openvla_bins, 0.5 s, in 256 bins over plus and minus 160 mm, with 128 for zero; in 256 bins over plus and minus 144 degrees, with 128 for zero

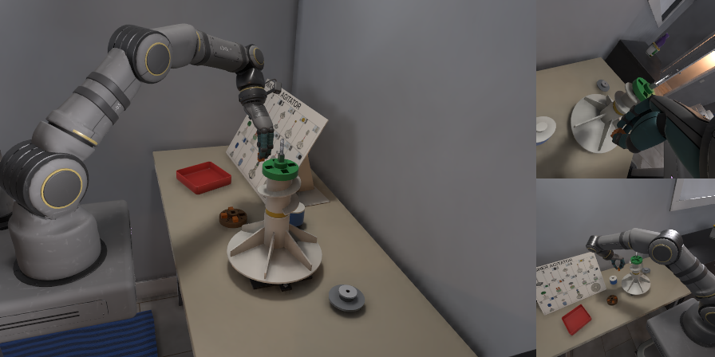R -13 -61 1013, -5 88 47, 32 46 -83, 9, tips 13 28 104, 18 50 105, 4 49 105. Base. Camera 657, 5 -88 -47

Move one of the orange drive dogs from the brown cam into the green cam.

166 105 50 128 128 128 0 128 128 128 128 128 128 128 128 128 128 128 128
